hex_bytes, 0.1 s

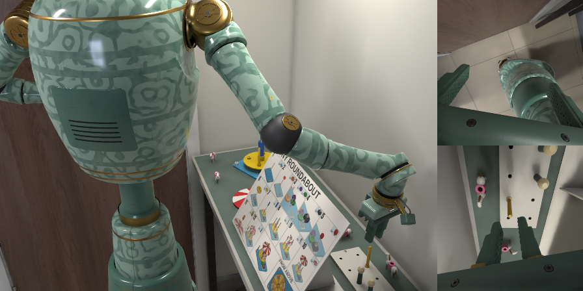R 373 743 913, -7 99 12, -87 0 -50, 23. L -413 689 1368, 7 98 20, 95 0 -31, 110. Base. Camera 866, -2 46 89, 100 4 0

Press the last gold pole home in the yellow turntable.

800800800800800800CB7800800800800800800000800800800
